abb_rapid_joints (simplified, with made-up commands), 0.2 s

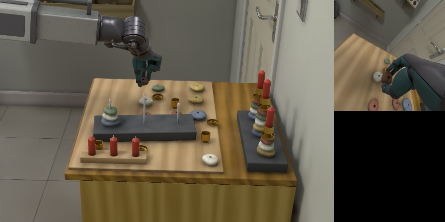R joints 1 83 144 36 -70 -75, 702 96 914, 0 0 -100, 42 91 0, 32, tips 16 26 121, 24 74 123, 6 72 123, -8 29 64, -17 31 57. Torso joints 692. Base. Camera 572 -1483 1667, 12 87 -48, 99 -12 3
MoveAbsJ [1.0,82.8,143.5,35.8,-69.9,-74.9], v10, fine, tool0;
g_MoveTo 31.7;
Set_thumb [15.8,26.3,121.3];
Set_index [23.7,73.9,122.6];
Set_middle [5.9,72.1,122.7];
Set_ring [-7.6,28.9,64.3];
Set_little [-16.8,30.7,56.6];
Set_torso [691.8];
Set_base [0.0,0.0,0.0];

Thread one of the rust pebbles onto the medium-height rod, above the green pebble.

MoveAbsJ [5.2,83.8,114.0,36.0,-73.5,-77.7], v600, fine, tool0;
g_MoveTo 16.7;
Set_thumb [16.7,41.0,116.2];
Set_index [22.8,68.9,121.9];
Set_middle [5.9,62.1,119.8];
Set_ring [-8.1,28.4,63.6];
Set_little [-16.3,30.5,57.9];
Set_base [-0.1,0.1,0.0];
